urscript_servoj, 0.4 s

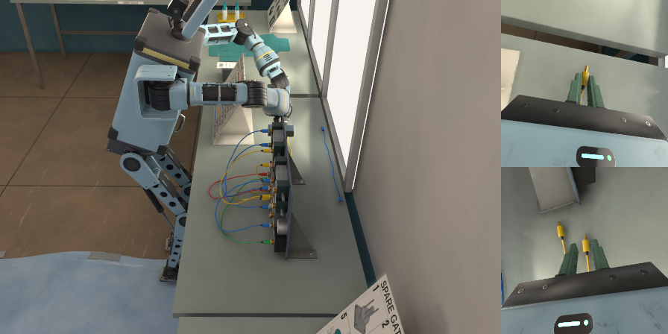R joints 111 -4 -128 67 93 -93 164, 504 -117 44, -3 -64 -77, -100 6 0, 26. L joints 110 35 -122 87 65 -90 147, 522 376 44, 3 65 -76, 100 -4 0, 12. Torso joints 444. Base. Camera 335 -1764 1218, 2 80 -61, 100 -1 1
servoj([1.9366, -0.0666, -2.2359, 1.1706, 1.6147, -1.6187, 2.8553]) # right
rq_move(195) # right
servoj([1.9213, 0.6175, -2.1377, 1.5204, 1.1355, -1.5634, 2.5740]) # left
rq_move(227) # left
set_torso([0.444])
set_base([0.000, 0.000, 0.0000])

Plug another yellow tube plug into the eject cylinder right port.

servoj([1.8552, -0.0540, -2.2073, 1.1226, 1.5345, -1.6188, 2.8496]) # right
servoj([1.9222, 0.6181, -2.1376, 1.5214, 1.1353, -1.5642, 2.5747]) # left
rq_move(255) # left
